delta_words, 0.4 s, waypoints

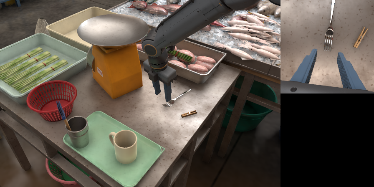R 96 666 767, 16 98 15, 67 0 -74, 49. Camera 752, 0 65 76, 100 0 0

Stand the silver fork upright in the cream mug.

R right 20 down 17 away 16 tipaway 3 ccw 1 tipright 4
